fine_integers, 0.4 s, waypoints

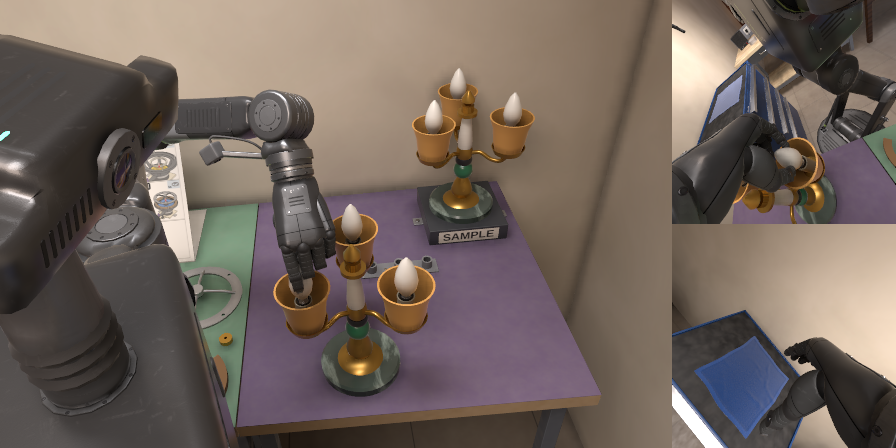R 337 -518 510, 0 0 -100, 100 0 0, 96, tips 15 -12 123, 21 106 124, 4 106 125, -13 107 122, -28 104 102. L 212 261 265, 0 0 -100, 18 98 1, 14, tips 13 -28 124, 19 -68 125, 6 -45 69, -10 -42 62, -21 -41 55. Base. Camera 91 -308 811, 24 74 -62, 93 -37 -8
33735,-51822,51036,22192,22204,72,9600,1493,-1203,12306,2112,10565,12424,394,10633,12532,-1255,10668,12163,-2816,10436,10223,21159,26061,26540,2856,31282,79,1407,1299,-2753,12426,1883,-6826,12530,645,-4495,6905,-987,-4159,6168,-2128,-4053,5533,0,0,0

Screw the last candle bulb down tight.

33740,-51796,51047,22191,22201,54,9600,1492,-1200,12307,2112,10562,12425,393,10631,12533,-1256,10666,12164,-2816,10434,10224,21201,26097,26493,2856,31285,93,37,520,-4202,12332,2695,-5359,12326,636,-4513,6851,-995,-4158,6114,-2173,-4054,5553,9,1,0
